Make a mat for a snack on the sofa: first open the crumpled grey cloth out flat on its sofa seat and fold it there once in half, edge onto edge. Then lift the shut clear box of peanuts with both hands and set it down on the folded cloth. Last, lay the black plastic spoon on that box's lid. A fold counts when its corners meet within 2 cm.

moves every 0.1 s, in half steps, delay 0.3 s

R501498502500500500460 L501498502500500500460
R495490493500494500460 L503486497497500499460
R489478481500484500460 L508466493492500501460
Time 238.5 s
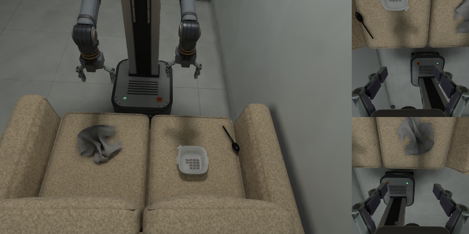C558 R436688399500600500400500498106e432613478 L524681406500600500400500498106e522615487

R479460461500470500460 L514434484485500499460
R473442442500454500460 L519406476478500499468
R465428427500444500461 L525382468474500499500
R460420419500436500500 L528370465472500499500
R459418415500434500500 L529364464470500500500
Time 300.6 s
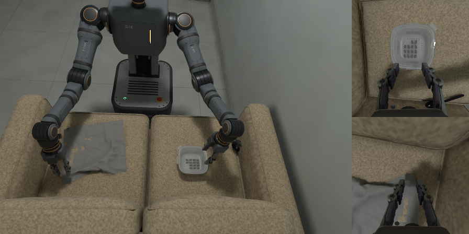C558 R402745318506593463401500483029e406709418 L560736340476597493495506600058e551699420

hold
hold
hold
L497498503
hold
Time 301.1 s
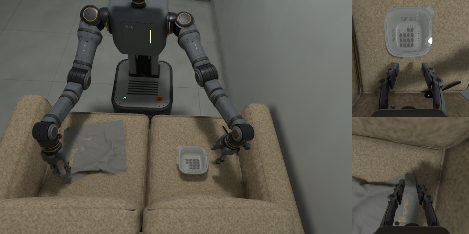C558 R402745318506593463401500483029e406709418 L567737340478597500498500600058e553688417

hold
R499496503
hold
hold
R499498503
hold
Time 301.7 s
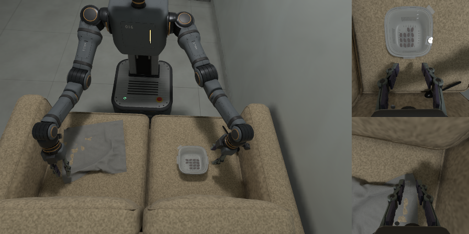C558 R402745318506593463401500483029e406709418 L567737340478598499498500600058e552688417

hold
R515510499499492503507
R528524496497484503500
R542540491496476506500
R543550491496474506500
R534554494495478504500
R520552497497488503500
R509538501498500501500
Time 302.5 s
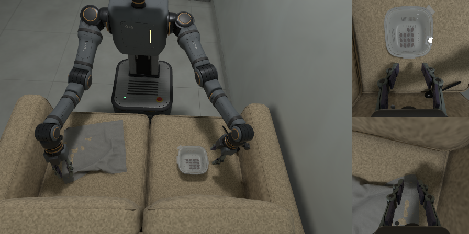C558 R404748317507593463403498477036e407710419 L567737340478598499498500600058e552688417

R500522500500510500500
R494514502500522500500
R490512502500532500500
R484512504500542500500
R481512505502546499500
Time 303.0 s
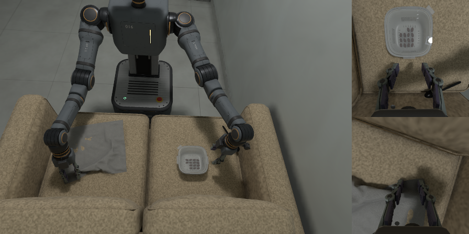C558 R409755316508592461405496470036e410711419 L567737340478598499498500600058e552688417

R479512506502546499500
R479512506503544501500
R481512505503536501500
R483508506503528501500
R485490505501518502500
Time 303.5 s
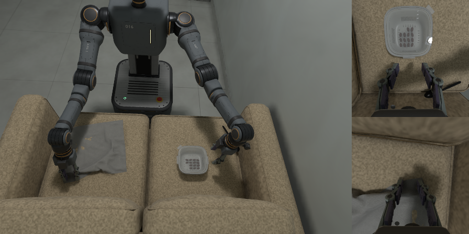C558 R407755316500592460400497493036e411712419 L567737340478598499498500600058e552688417

R487472505501510502490
R488458507503494501490
R489450506502478499500
R488452509503466497496
R484460510502460495500
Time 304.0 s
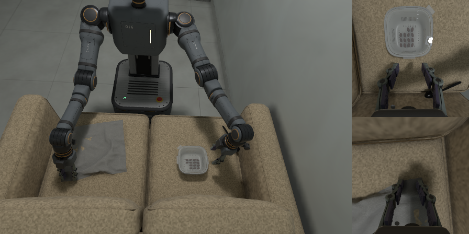C558 R405755317493592462401497510036e412713419 L567737340478598500498500600058e552688417

R484466510502462495500
R488474509501470496500
R491482505501480497500
hold
hold
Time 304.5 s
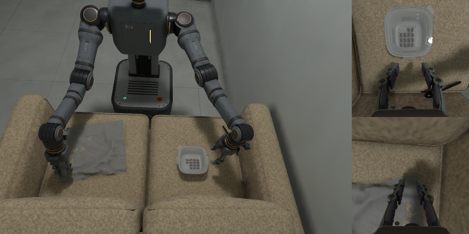C558 R402747318502593462400498492030e408711419 L567737340478598499498500600058e552688417

R499498503
hold
hold
R501512502
R501528502
R503544501
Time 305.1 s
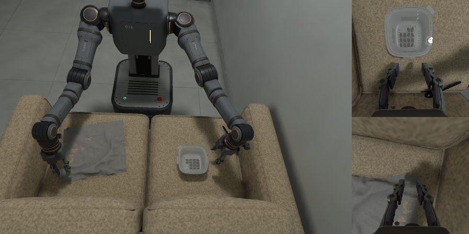C558 R401745318506593463401500483030e406709418 L567737340478598499498500600058e552688417

R502554499
R502550499
R502542499
R503528501
R501516502500500500489
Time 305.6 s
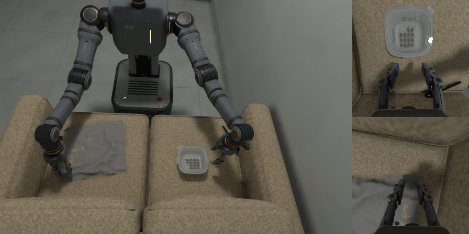C558 R402751318506593463401500483030e406710419 L567737340478598499498500600058e552688417

R501512502500500500500
R501514502500500500490
R503512503502500499490
R504512505501500497490
R503512503501500497490
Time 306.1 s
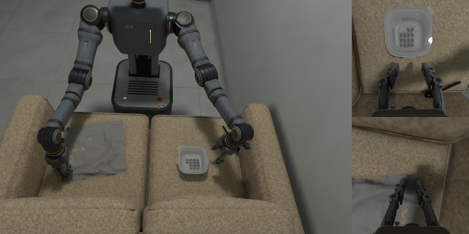C558 R401755318505593463401499483020e407711419 L567737340478598499498500600058e552688417

R503512503501500497490
R503512503501500497494
R504510505501500497495
R501508504501500497495
R504504505504500499500
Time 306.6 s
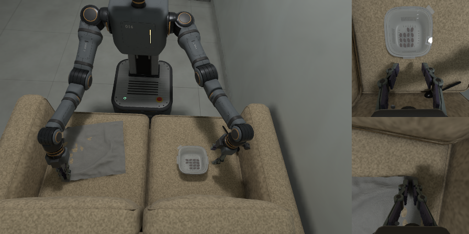C558 R402755317505592462401498483010e407711419 L567737340478598499498500600058e552688417

R510484505509500501500
R521462505516500503500
R537434503522500503500
R553412504527500505495
R571408508527500503500
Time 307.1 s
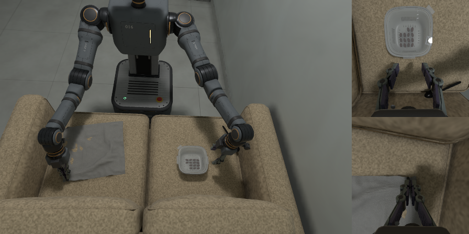C558 R402755318505593464401499483002e407711419 L567737340478598499498500600058e552688417

R588414513522498501500
R600432517518500498500
R609450518514498497500
R616476520
R618500521506500498500
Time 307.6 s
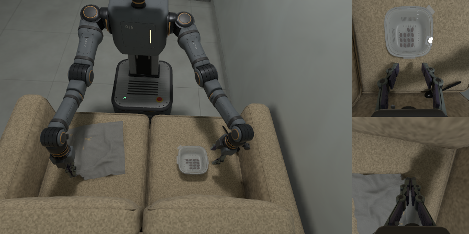C558 R414740318503598479401500483002e413695412 L567737340478598499498500600058e552688417

R614526522
R609546520
R600562519500500500500
R592570518498500501500
R572568517
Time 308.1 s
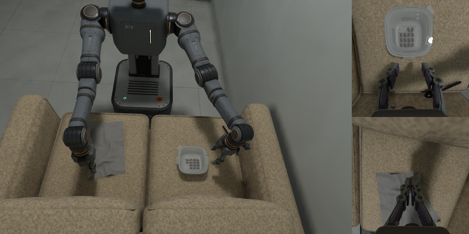C558 R435738321505599484401502483001e424689411 L567737340478598499498500600058e552688417

R553558513496500501500
R533538509
hold
hold
hold
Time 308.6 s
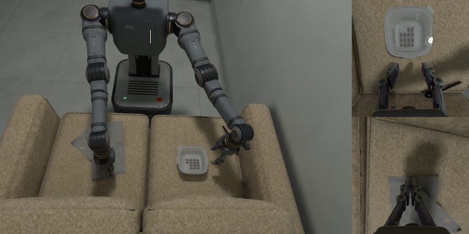C558 R450750323504599484401501483001e432693413 L567737340478598499498500600058e552688417

hold
R498498505
hold
R498498505
R504498505
R515498507
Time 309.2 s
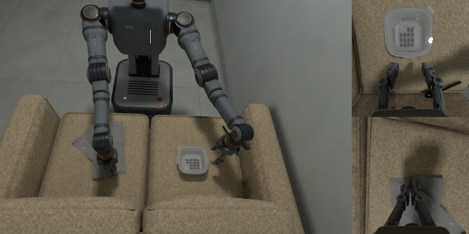C558 R452752323504598483401501483001e433693413 L567737340478598499498500600058e552688417

R520496510500500500534
hold
R509494507
R502494506
R499482504
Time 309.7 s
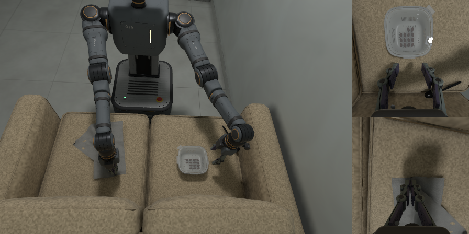C558 R454752324504598483401501483001e434693413 L567737340478598499498500600058e552688417

R498464505
R491446510498500501528
R476434521496500499500
R459436534493498498500
R432452554489498498500
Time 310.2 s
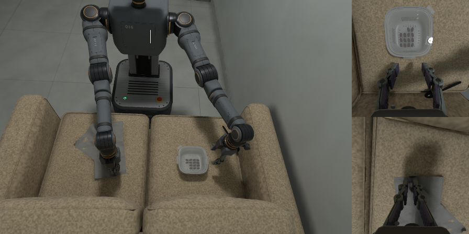C558 R455750324504599483401501483016e435693413 L567737340478598499498500600058e552688417

R411470572487498498500
R396488584485498499500
R390498591485498499500
R388506591487498498500
R388514591491498499500
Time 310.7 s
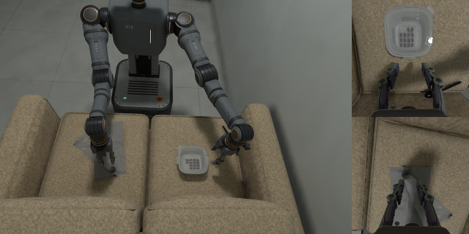C558 R445740331505597477402501482031e433709419 L567737340478598500498500600058e552688417

R388520589493498498500
R390526589
R393528586497498497500
R401528580
R419524565499498498500
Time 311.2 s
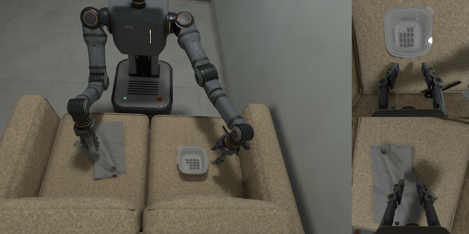C558 R425742348507595468402500481031e422730433 L567737340478598500498500600058e552688417

R439518550
R462512531500498500500
R481506518
hold
hold
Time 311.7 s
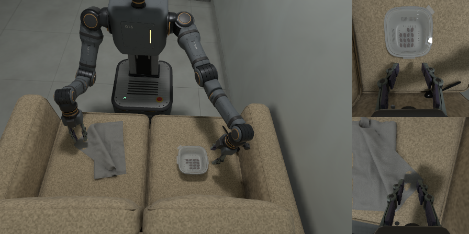C558 R409746361508594467402501480031e401737446 L567737340478598499498500600058e552688417

hold
R501518496499498504500
R501538491498496507500
R496550489
R488548490498498505500
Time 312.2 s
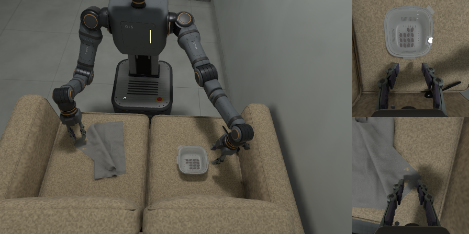C558 R408747362508594467402501479031e397738449 L567737340478598499498500600058e552688417

R487534494
R490520497499500503489
R494512500
R496508501500500500490
hold
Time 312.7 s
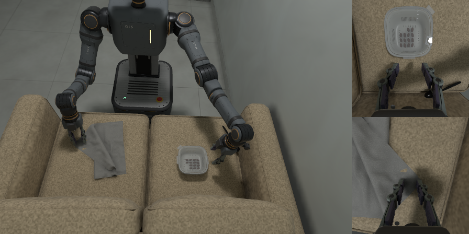C558 R406755360505594466402498478031e399739451 L567737340478598499498500600058e552688417

R496506501500500500490
R498508501501500502490
R498508501501500502490
R498508501501500502490
R496506501
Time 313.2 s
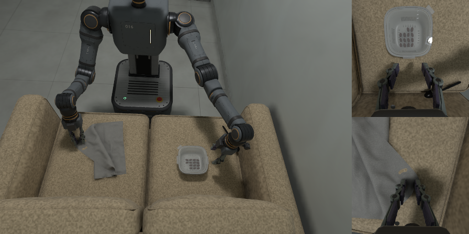C558 R406755360506594466403498478021e399739451 L567737340478598499498500600058e552688417

R496504501
R496500501500500500490
R502482506497498499494
R510462509495494498494
R526434518490486495500
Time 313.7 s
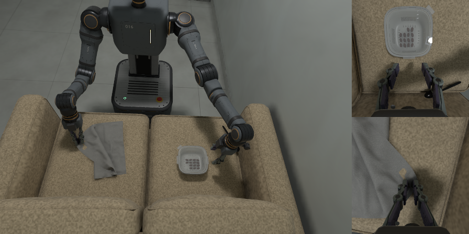C558 R406755360506594466403498477012e399739451 L567737340478598499498500600058e552688417

R538416529487480492500
R555414540484468491500
R567422550483458489500
R580438556481450490500
R586458562481444490500
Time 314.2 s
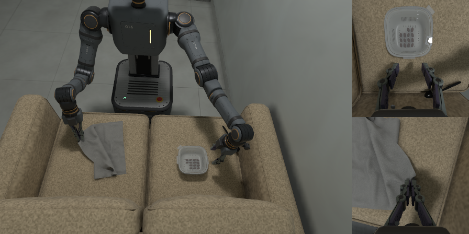C558 R410746363510592462404499471002e397739451 L567737340478598499498500600058e552688417

R591482565483442487500
R594508566486442486500
R591532565489442487500
R588550562489444487500
R580566556491450488500
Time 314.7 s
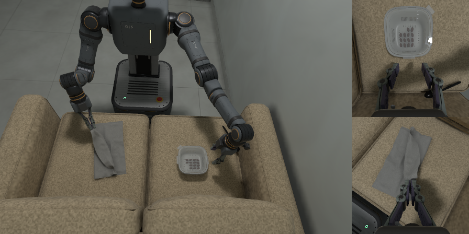C558 R425737373529586458418499443002e396741456 L567737340478598500498500600058e552688417

R570574551495458491500
R555572542495468493500
R541560532499476496500
R524540519499484498500
R512520510
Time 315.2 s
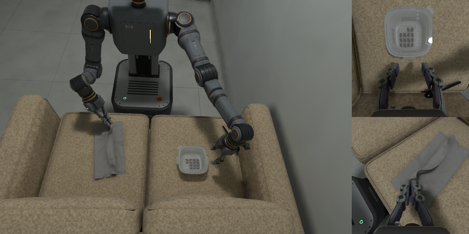C558 R440747383547581465441500419002e404747468 L567737340478598499498500600058e552688417

hold
hold
hold
hold
R501498502499500498528
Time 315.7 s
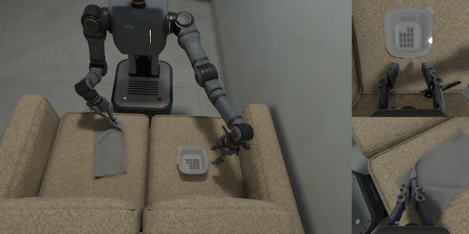C558 R444754386551580469448500414002e410749474 L567737340478598499498500600058e552688417

R503496503
R511496507
R519496510
R526498518497498499500
R529500528496496495500
R531502538495492491500
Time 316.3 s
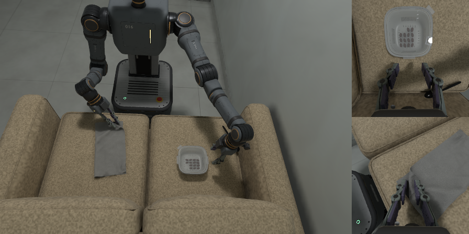C558 R445754387552580469448500414025e410749475 L567737340478598499498500600058e552688417

R531504544493488488500
R530504549493484486500
R528504549493482486500
R525502546495484487500
R521498541496486489500
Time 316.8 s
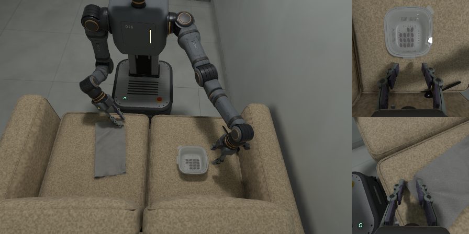C558 R451754392556577469452500412030e418749480 L567737340478598499498500600058e552688417

R515478524496490489500
R510456503497494491500
R507438468497492492500
R511432436499490498500
R519440410501486502500
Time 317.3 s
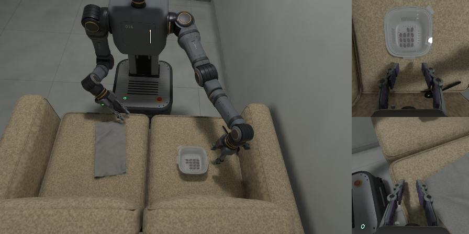C558 R455754400564571472460500408030e417749489 L567737340478598499498500600058e552688417

R525450398501486504500
R524462406502486506500
R519472423502490506500
R512482451
R506490475499496503500
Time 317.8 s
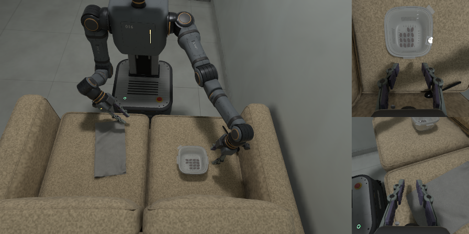C558 R458743387567571477467500406030e419748470 L567737340478598499498500600058e552688417

hold
hold
hold
hold
R509498484500498500528 L494514502498500501500
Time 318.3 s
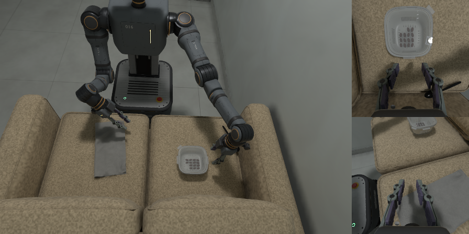C558 R460740379566572480471500404030e423745457 L567737340478598499498500600058e552688417

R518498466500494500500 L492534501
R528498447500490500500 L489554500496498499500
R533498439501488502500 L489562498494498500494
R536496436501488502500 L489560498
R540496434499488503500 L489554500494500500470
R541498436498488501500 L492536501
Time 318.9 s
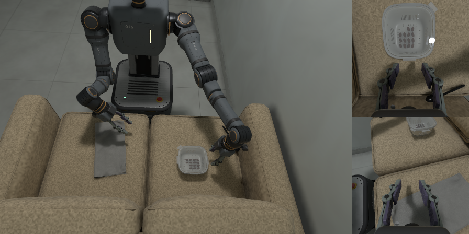C558 R463741373567572482474500403051e425743454 L566742340478597498498501600058e552690418

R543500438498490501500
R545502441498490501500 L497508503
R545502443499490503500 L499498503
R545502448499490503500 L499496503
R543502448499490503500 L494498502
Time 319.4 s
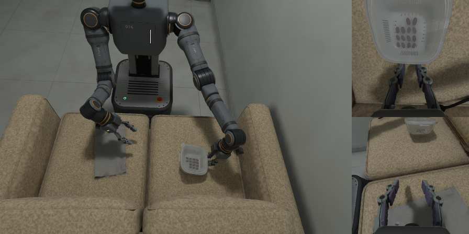C558 R470741361567573488482501402058e429736442 L565750339478597495497504600027e552697419

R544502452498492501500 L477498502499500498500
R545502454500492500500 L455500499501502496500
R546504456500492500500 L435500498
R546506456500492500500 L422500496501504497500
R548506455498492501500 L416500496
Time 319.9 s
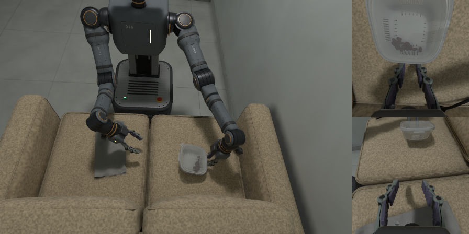C558 R479742351567574493489500401058e433727433 L564750339478597495497504600027e552698420

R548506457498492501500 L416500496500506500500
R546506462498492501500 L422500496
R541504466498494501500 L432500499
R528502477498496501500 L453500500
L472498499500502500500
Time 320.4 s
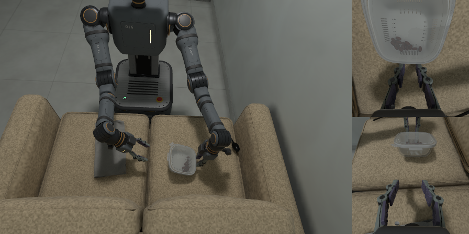C558 R488743343567574497495501400058e435716424 L550751338480598496500504600028e545705420

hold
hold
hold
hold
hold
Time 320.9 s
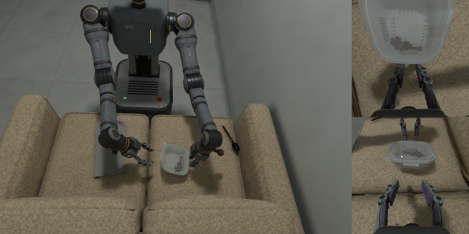C558 R492744339567574498497500400058e437707419 L543751338480598496501504600028e541707420

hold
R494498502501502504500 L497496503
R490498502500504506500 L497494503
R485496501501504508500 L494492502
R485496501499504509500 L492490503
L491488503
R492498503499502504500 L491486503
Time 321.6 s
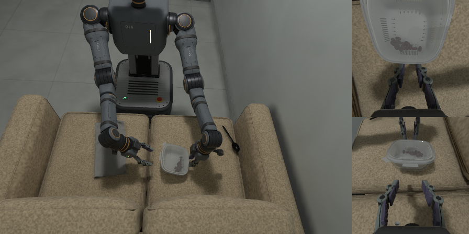C558 R492744338565576498496500400058e437707419 L542751338480598496502504600028e541707420

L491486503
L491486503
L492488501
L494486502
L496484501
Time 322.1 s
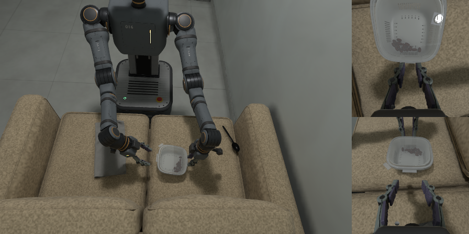C558 R490744338563578496494500400058e437708420 L541749338480598496502504600028e540707420

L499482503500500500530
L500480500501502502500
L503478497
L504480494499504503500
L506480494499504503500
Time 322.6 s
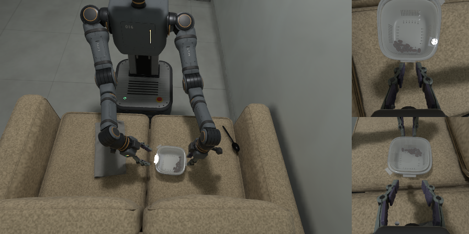C558 R490744338562578496494500400058e437708420 L540747338480598496502504600028e540706419

L502486495499504503500
hold
hold
hold
hold
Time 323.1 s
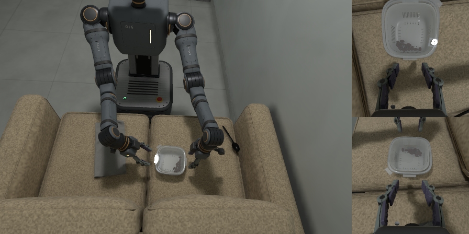C558 R490744338562578496494500400058e437708420 L541744337478597497504504600058e541703418

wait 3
L499496503
hold
hold
R508508504500502500500 L496506501500502500500
R517520505 L492516501
R525532506500504500500 L490528502500504500500
R530538506 L487534500500504500500
R527536505 L489532500
R523530504500502500500 L490526502
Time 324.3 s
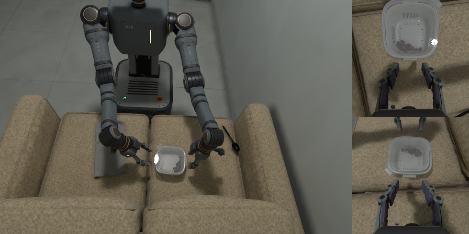C558 R491745339562578496494500400058e438708420 L541744336477597497505504600058e540702418

R514520503 L492516501
R508510504500502500488 L494508502500500500488
hold
R501498502499500498470 L499498503500500500470
R499498503 L499498503
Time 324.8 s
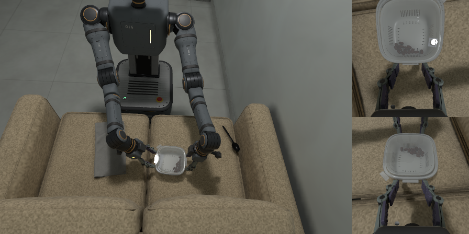C558 R496751339562578495492500400058e440708421 L539750336477597497506504600058e539703418

R499498503
hold
L499496503
R497496503
L499494503
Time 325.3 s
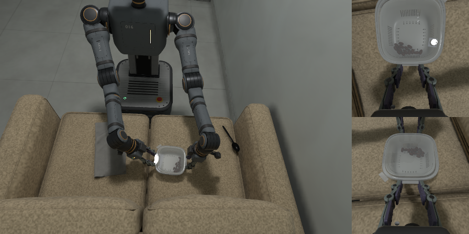C558 R496752339563578495492500400038e440708421 L539751336477597498506504600038e539703418

hold
hold
R496496501
hold
hold
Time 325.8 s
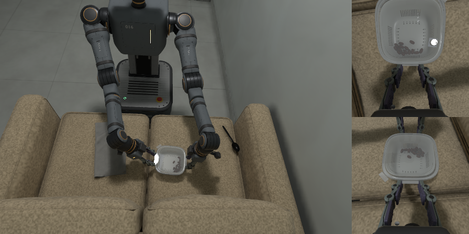C558 R496752339563578495492500400038e440708421 L539750336477597497507504600038e539703418

hold
R495476504 L497476503
R492456503 L493456505
R486434503 L486434503
R476426504 L476426504
